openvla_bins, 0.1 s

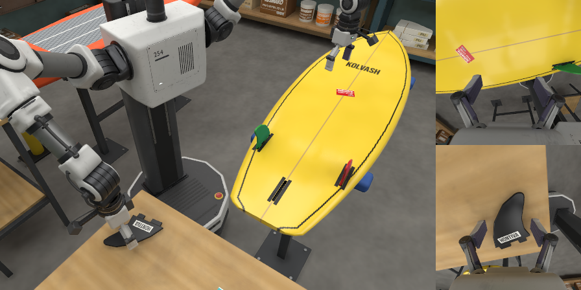R -249 235 845, 5 71 70, -62 -53 58, 84. L 421 -284 1116, 1 72 69, -74 47 -48, 96. Camera 773, -1 -72 -69

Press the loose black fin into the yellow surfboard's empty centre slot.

128 130 130 128 128 128 223 128 128 128 128 128 128 255
